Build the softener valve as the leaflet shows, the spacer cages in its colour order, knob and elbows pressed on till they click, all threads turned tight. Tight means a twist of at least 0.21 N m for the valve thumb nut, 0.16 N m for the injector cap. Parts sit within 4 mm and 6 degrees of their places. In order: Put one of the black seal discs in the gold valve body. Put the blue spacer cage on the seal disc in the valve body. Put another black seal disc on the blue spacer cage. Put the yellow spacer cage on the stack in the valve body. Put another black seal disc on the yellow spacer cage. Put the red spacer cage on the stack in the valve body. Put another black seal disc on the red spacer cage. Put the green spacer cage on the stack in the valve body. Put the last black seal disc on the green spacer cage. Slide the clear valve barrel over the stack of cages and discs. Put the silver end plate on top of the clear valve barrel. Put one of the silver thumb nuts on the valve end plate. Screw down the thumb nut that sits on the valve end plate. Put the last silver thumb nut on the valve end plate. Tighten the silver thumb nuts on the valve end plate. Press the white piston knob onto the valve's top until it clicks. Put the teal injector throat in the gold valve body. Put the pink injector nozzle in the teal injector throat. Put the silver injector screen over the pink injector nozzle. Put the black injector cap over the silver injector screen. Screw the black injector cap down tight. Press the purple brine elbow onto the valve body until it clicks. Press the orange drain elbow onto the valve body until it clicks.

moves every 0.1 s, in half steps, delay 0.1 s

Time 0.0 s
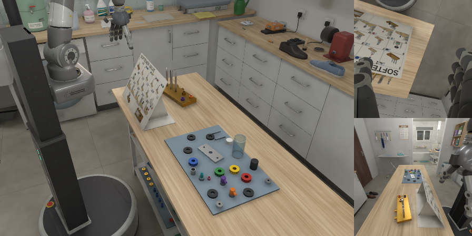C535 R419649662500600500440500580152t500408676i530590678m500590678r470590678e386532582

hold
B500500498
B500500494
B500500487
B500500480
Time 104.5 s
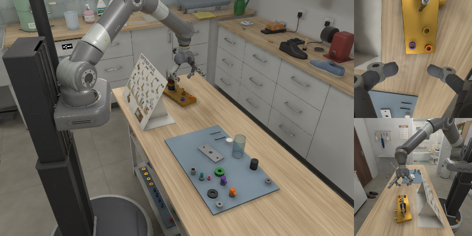C535 R511691620499600501586500550052t500461661i530624657m500537663r470621660e450567563

R552492385500510500500r500503497
R548490384500512500500r500503497
R546488383498512499500r500503497
R543490381498512499500
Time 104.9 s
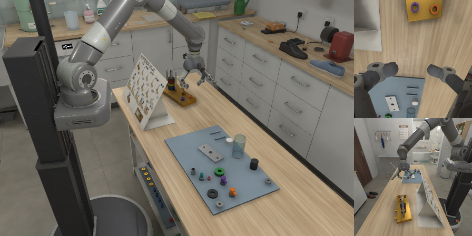C535 R524689591500600501591500542052t500461661i530624657m500537663r470619662e455561552

R539490380499512502500r500503497
R537490379499512502500r500503497
R535490378498512499500r500506494
R529490378498512499500
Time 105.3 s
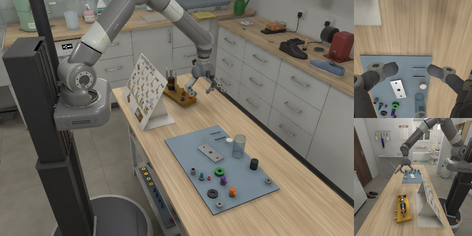C535 R532687568499600501594500535052t500461661i530624657m500537663r470617663e459556540

R526490379500512500500e509486456
R523490375500512500500
R522490375498512499500
R517490375498512499500
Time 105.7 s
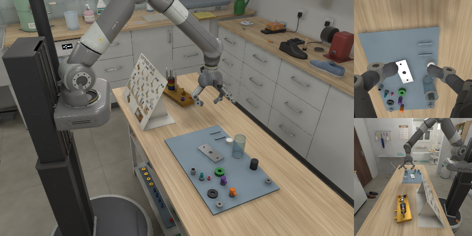C535 R537685540500600501597500526052t500461661i530624657m500537663r470619662e462553529

R515494374500512500500
R514500376500512500500
R513506375499510502500
R511520379497510501500
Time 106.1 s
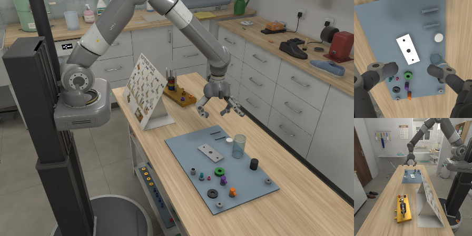C535 R541684513500600501599500517052t500461661i530624657m500537663r470619662e466553517

R512536382498510499500
R512558392501508498500
R511578405500508500500
R508598428498506499500
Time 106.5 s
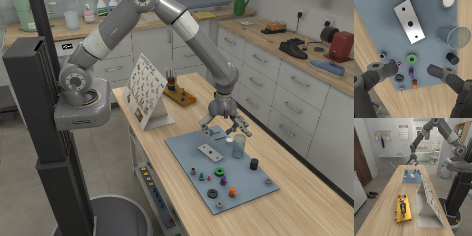C535 R544694488500600501599500510052t500461661i530624657m500537663r470619662e475561507

R505608452499504497500
R503602473
R501582487499502497500
R499546497
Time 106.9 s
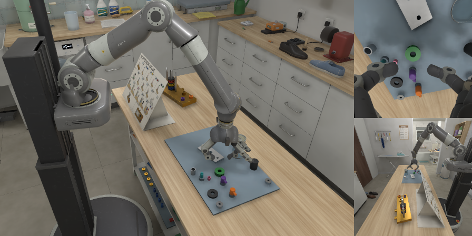C535 R545716478499600500600501508052t500461661i530624657m500537663r470619662e485574501

R501514503
hold
hold
R499500502
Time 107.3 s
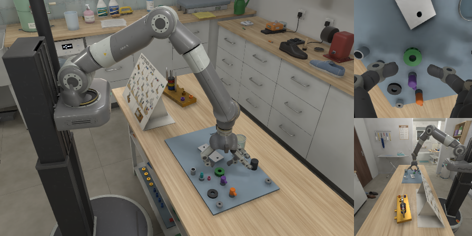C535 R545720478500600500600500507052t500461661i530624657m500537663r470619662e486575501

R499502502
R499518502
R501536503
R502542501e517530501
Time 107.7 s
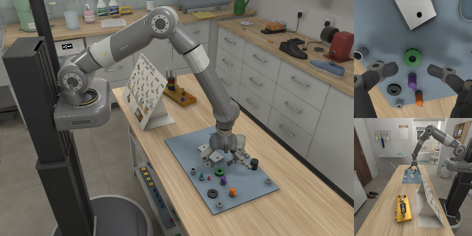C535 R545723478500600500600500507052t500461661i530624657m500537663r470619662e487578500

R500540500e516530502
R500534500
R500528500
R500516500
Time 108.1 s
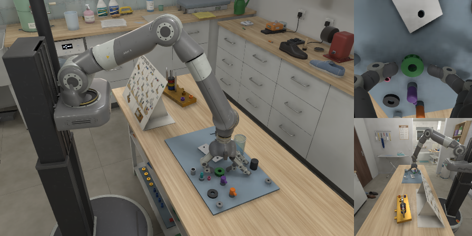C535 R545731478500600500600500507052t500461661i530624657m500537663r470619662e490583500

hold
Rt500505497m500495497
hold
hold
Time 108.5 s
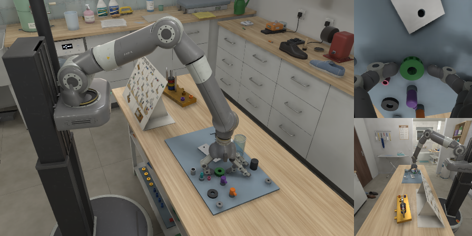C535 R545732478500600500600500507048t500463660i530624657m500534662r470619662e491584500

Rm500496499
Rt500502500m500495500
Rm500495500
Rt500497502m500499500
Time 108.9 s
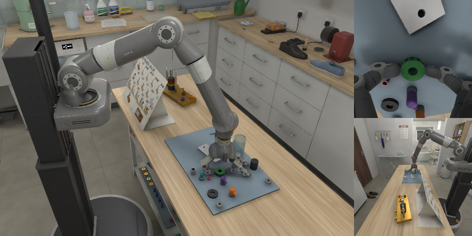C535 R545733478500600500600500507040t500466658i530624657m500529660r470619662e490584500

Rt500508498i500497502m500493497r500504496
Rt500513495i500493506m500484492r500501499
Rt500518492i500493506m500478489r500497503
R500498500t500515494i500492506r500495504
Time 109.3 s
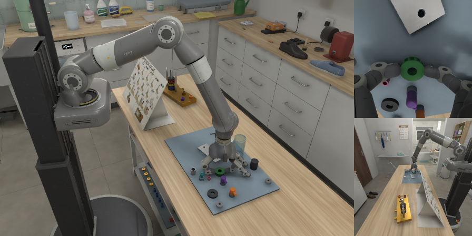C535 R545733478500600500600500507036t500469657i530620660m500528659r470617663e490584500

R498494499t500515494i500492506r500494504
R498490499i500492506r500494505
R500484500i500492505r500494504
R500478500i500492505r500493504
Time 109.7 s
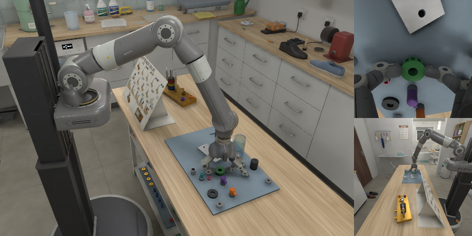C535 R545731478500600500600500507035t500470657i530611668m500528659r470611668e490582500

R500470500i500492505r500494504
R502474501i500492505r500494503
R500488500i500492504r500495503
hold
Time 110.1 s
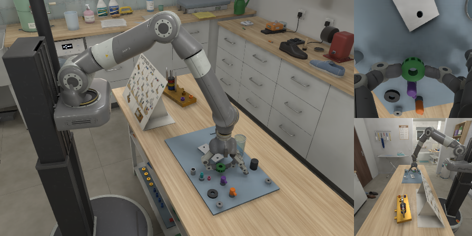C535 R545726478501600500600499507035t500470657i530601674m500528659r470603673e488579501

R500500500r500496502
Ri500497501r500498501
R499478502
R499444502r500498500
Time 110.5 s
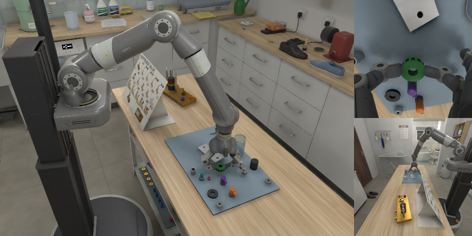C535 R545724478500600500600500507035t500470657i530595676m500528659r470599675e487577501

R499410508500498500500
R495388517500496500500
R491382531499496502500r500497501
R485386546501496503500
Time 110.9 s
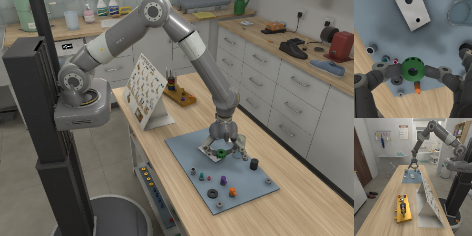C535 R544701482501600500600499509035t500470657i530595676m500528659r470597675e477562505

R480396563501494503500
R476410579499492502500
R473428597499492502500
R470448609501490503500
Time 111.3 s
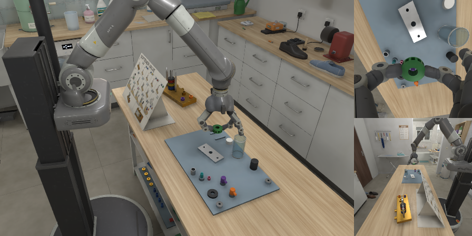C535 R538681499501600500599499515035t500470657i530595676m500528659r470595676e463549513

R467468616501490503500
R466486620499490502500
R465498622499488502500e472492551
R465506622499488502500
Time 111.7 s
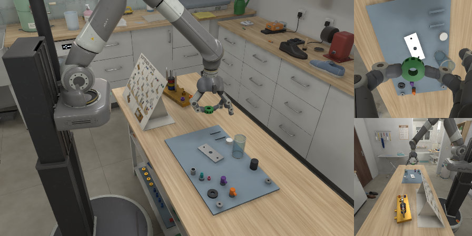C535 R531677525501600500597500523035t500470657i530595676m500528659r470595676e454545522

R465508622501488503500
R464510619502488501500
R464510619502488501500
R464510619500488500500
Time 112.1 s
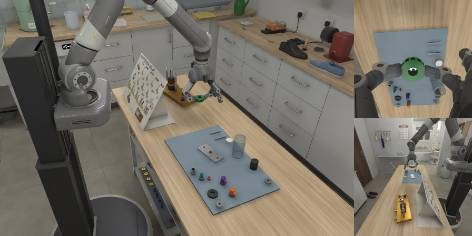C535 R523679551500600500595500531035t500470657i530595676m500528659r470595676e450546532

R466508620500488500500
R466508620502488501500
R464510619502488501500
R464510619503488499500
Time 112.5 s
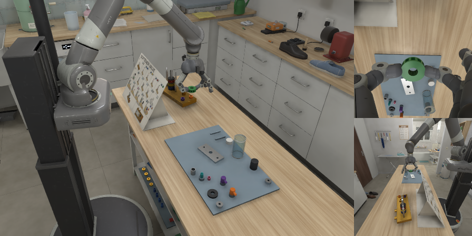C535 R515681578499600500592501540035t500470657i530595676m500528659r470595676e448549542

R466508620501488498500
R466508620500488500500
R464510619502490501500e486534559
R464510619503490499500e484536559
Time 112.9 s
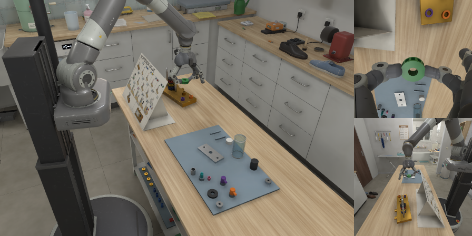C535 R507683605499600500588501548035t500470657i530595676m500528659r470595676e445555555

R464510619501490498500
R466510620500490500500
R466510620502490501500
R464512619503490499500
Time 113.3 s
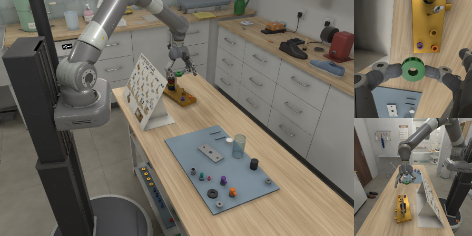C535 R498686635499600500583501555035t500470657i530595676m500528659r470595676e443566568

R464512617503492499500
R464514617503494499500
R471518601503494499500m500479491
R478520575
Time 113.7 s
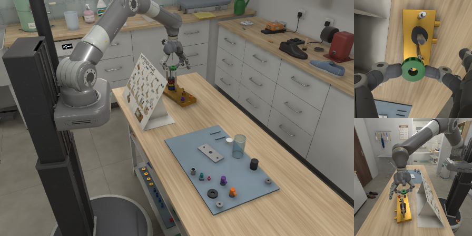C535 R491689656500600500581500559035t500470657i530595676m500528659r470595676e441582580

R488514545502498501500
R495506517502498501500
hold
hold
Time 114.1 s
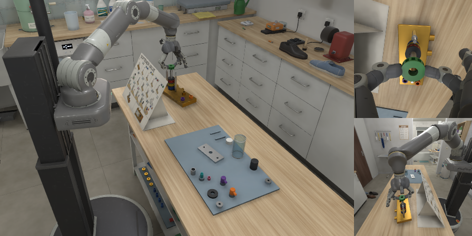C535 R489691662499600500580500560035t500470657i530595676m500528659r470595676e441588583

hold
R502512501
R502524501
R501532498
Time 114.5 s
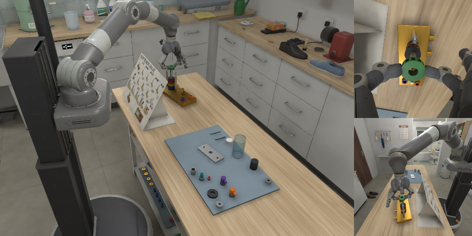C535 R489694662499600500580500560035t500470657i530595676m500528659r470595676e442589583

R501536498501500498500
R500546500
R500552500
R500544500
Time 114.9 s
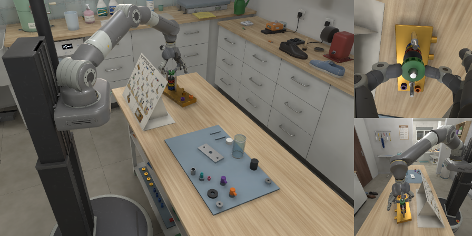C535 R489703662500600500580500560035t500470657i530595676m500528659r470595676e442594585

R501530498
R501514498
hold
R500500500
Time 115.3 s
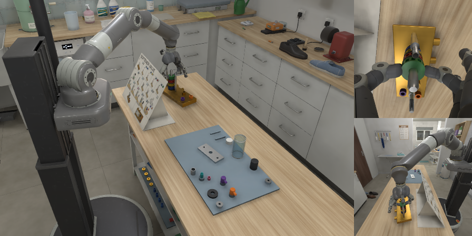C535 R489708662500600501580499560035t500470657i530595676m500528659r470595676e443596585

hold
Rt500511495m500483494
Rt500504498m500494498
R500498500t500499500m500501500
Rt500498500m500502500
Rt500497500m500502500
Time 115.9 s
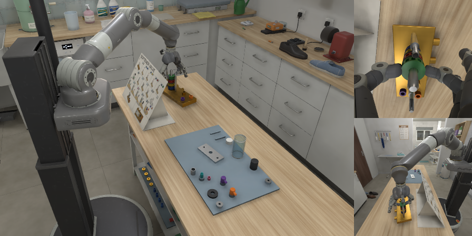C535 R489707662500600501580499560039t500468657i530595676m500531660r470595676e443596585

Rt500495501m500503500
R500494500t500493503i500514493m500506503r500514493
R502472496500502500500i500520489r500517491
R505448489500504500500i500522486r500521488
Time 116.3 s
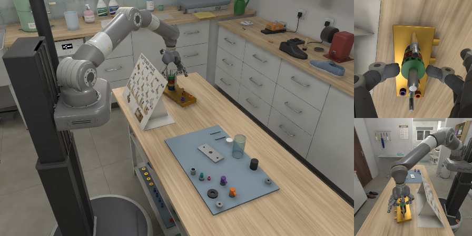C535 R490705662500600501580499559050t500463660i530606671m500536662r470605671e443595585

R513430464500510500500t500499501i500515489m500501501r500517488
R522424436499516502500i500511491r500512490
R534434408499524502500
R541452391497530501500i500504496r500503497
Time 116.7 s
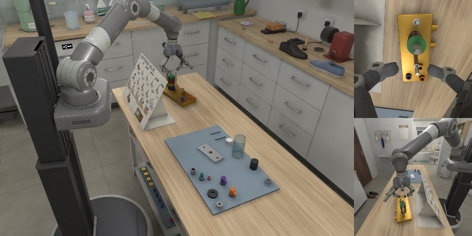C535 R494690649500600501587499549052t500462661i530622659m500537663r470618663e442577577

R542466383497532501500i500502498r500503498
R544474382499534502500e501438451
R545482380499536502500r500505496
R545488380497538501500i500501500r500505495
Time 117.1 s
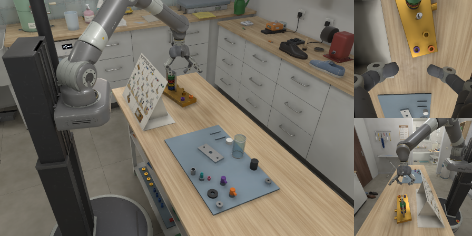C535 R504684623500600501597499525052t500462661i530624657m500537663r470621661e443563565

R543492381497540501500
R543494379498540499500r500503497
R540496378500542500500r500505496
R540500378499542502500
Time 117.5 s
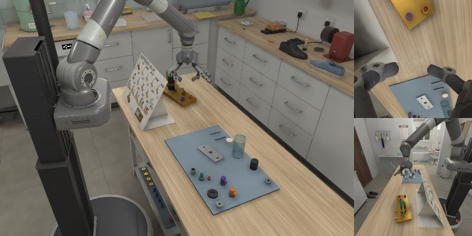C535 R514683597500600501600500494051t500462661i530625657m500537663r470621660e445555555

R537504379497544501500
R533508377498546499500r500501499
R532510377500546500500
R530514376500546500500
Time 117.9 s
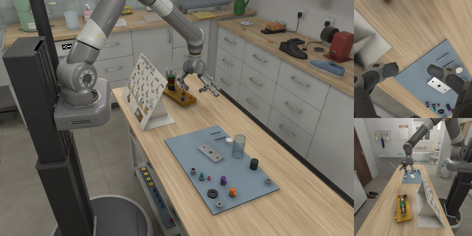C535 R521684570500600501591500460051t500462660i530625657m500537663r470625657e449552547

R527518377497548501500
R524520378497548501500e524506479
R520524378500548500500e526508478
R518528378500548500500
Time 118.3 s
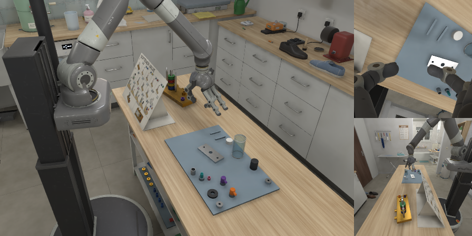C535 R527689542500600501570501429051t500462660i530625657m500537663r470625657e455553541

R516530377498548499500
R512532377498546499500
R509536378500546500500
R509538378500544500500
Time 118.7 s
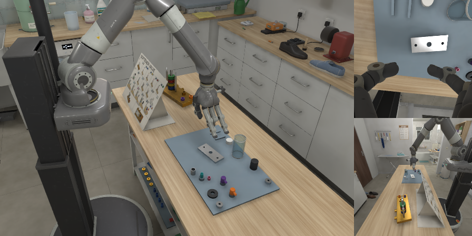C535 R530696515500600501540501408051t500462660i530625657m500537663r470625657e464557534

R507540378498544499500
R507540379499542497500
R504542380499540497500
R504544380500538500500
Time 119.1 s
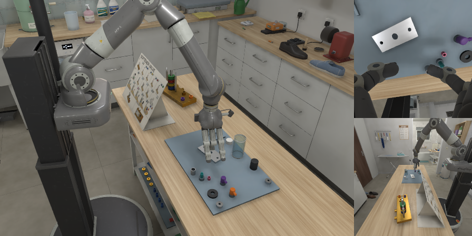C535 R532707485500600500505500400051t500462660i530625657m500537663r470625657e475564524

R503544382500536500500
R505544383498532499500
R505546383499528497500
R505546389499526497500
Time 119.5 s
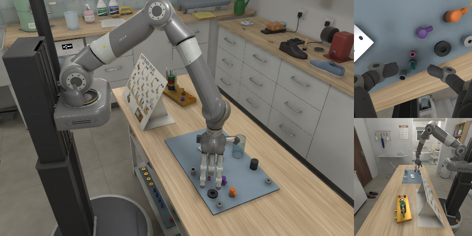C535 R533716462500600501483500401051t500462660i530625657m500537663r470625657e485575510

R502542412498520499500
R503534441498512499500
R501518472499506497500
hold
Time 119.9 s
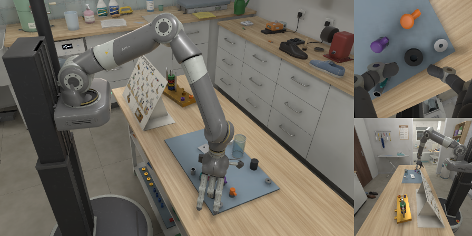C535 R533723448500600500472500404051t500462660i530625657m500537663r470625657e490583500

R500498500
hold
hold
hold
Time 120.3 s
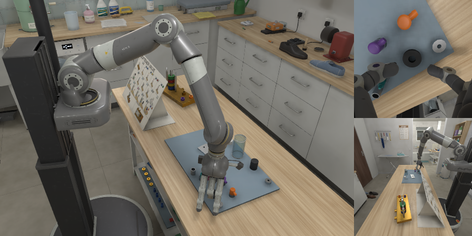C535 R533723448500600500472500404051t500462660i530625657m500537663r470625657e490582500

R500522500
R502544501
R502548501
R500536500500500500500
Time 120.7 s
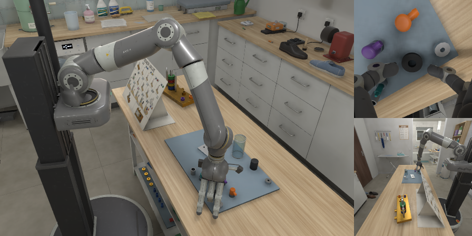C535 R534730448500600500472500404051t500462660i530625657m500537663r470625657e492587499

R498520499
hold
Rt500499501
Rt500504498m500496498
Rt500505498m500495498
